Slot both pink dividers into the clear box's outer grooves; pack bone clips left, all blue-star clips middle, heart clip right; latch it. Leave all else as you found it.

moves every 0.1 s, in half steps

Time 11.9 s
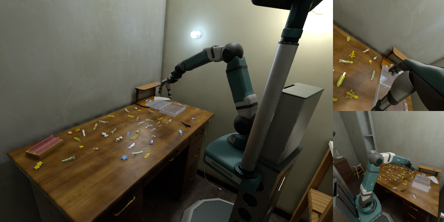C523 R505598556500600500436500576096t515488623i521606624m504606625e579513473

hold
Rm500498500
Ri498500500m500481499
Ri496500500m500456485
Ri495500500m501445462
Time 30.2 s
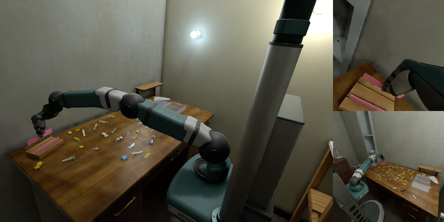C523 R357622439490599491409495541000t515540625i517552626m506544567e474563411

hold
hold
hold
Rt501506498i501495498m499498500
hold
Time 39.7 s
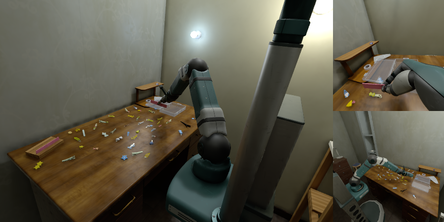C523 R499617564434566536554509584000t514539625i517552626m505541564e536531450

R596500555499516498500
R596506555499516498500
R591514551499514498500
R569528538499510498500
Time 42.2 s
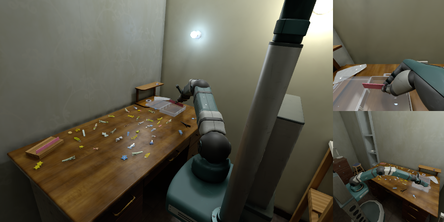C523 R531627597442570543569513571000t514539625i517552626m505541564e548559469

R505500506
hold
hold
R501500502
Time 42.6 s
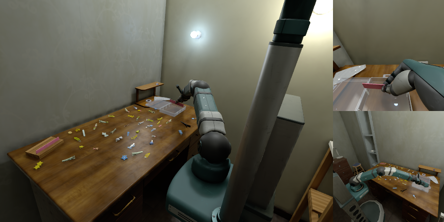C523 R532627598443570543569513571000t514539625i517552626m505541564e548559470

hold
hold
hold
R500502500
hold
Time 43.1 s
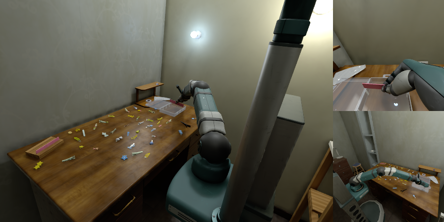C523 R532627598443570543569513571000t514539625i517552626m505541564e548560470

R500504500
R500504500498502501500
R500506500
hold
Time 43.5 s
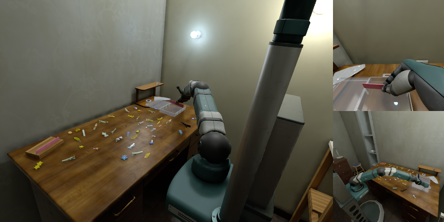C523 R532628598442569543569514571000t514539625i517552626m505541564e548561470

R500504500
hold
R500504500
hold
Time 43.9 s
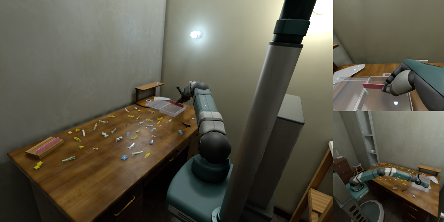C523 R532629598442569543569514571000t514539625i517552626m505541564e548561470

hold
R499502498
hold
R499502498
R501502502
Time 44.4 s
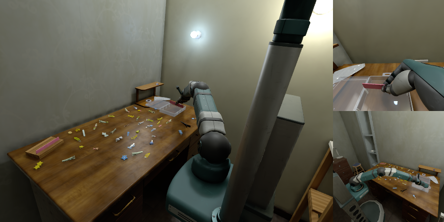C523 R532629598442569543569514571000t514539625i517552626m505541564e548561470

hold
R501502502
R500502500
R499504498
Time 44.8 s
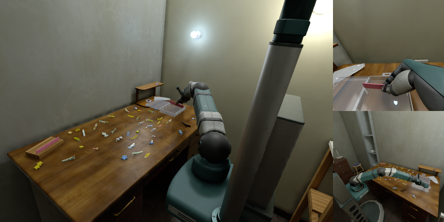C523 R532629598442569543569514571000t514539625i517552626m505541564e548562470

hold
R500502497
hold
R500502500
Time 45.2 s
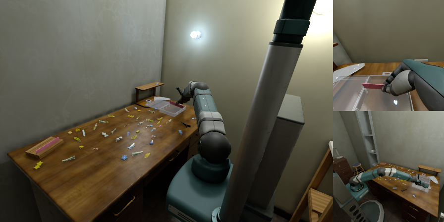C523 R532630598442569543569514571000t514539625i517552626m505541564e548561470

R500502503
hold
R500502500
hold
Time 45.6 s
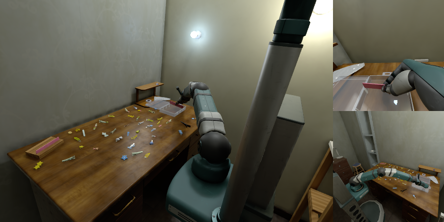C523 R532630598442569543569514571000t514539625i517552626m505541564e548562470

R500504497
hold
hold
R500500500
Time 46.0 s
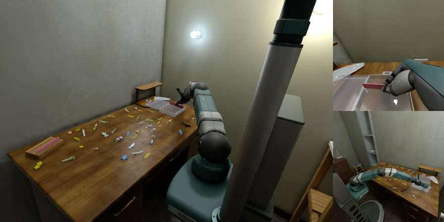C523 R532631598442569543569514571000t514539625i517552626m505541564e548562470

R500502503
hold
R500502500
R500502497
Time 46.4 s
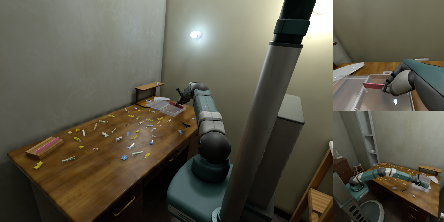C523 R532631598442569543569514571000t514539625i517552626m505541564e548563471

hold
R499502498
hold
R500502500
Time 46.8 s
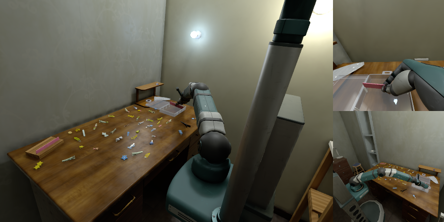C523 R532632598442569543569514571000t514539625i517552626m505541564e548562471

R501502502
R501504502
hold
R500502500
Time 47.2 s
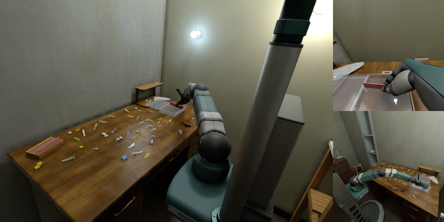C523 R532632598442569543569514571000t514539625i517552626m505541564e548563471

R499502498
hold
hold
hold
